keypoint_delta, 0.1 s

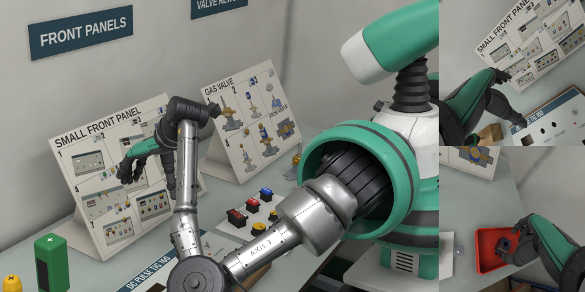R 537 717 1663, 1 100 0, -34 1 94, 35, tips 14 13 124, 15 80 126, 6 45 69, -10 40 61, -22 40 55. L -115 569 1061, 0 100 0, 78 0 -62, 96, tips 15 12 123, 21 -106 124, 4 -106 125, -13 -107 122, -28 -104 102. Base. Camera 779, 2 41 91, 100 -4 0

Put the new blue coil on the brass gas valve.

R485487477486501491513501507t500499500i500501500m500499505r500500502l501499504 L500500500 B500500500
